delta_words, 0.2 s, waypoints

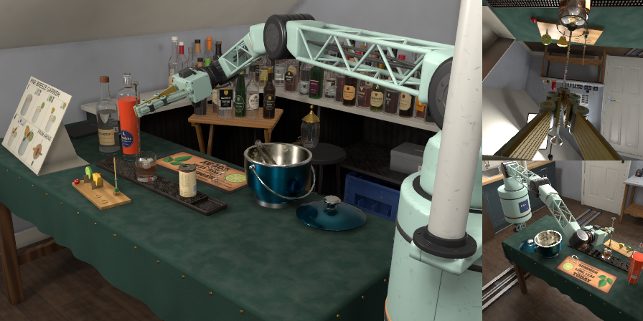R -315 451 1685, -77 28 -57, 60 0 -80, 3. Base. Camera 1470, 0 35 94, 100 -1 0

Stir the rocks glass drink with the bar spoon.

R down 3 tipaway 0 close 3 B500500500
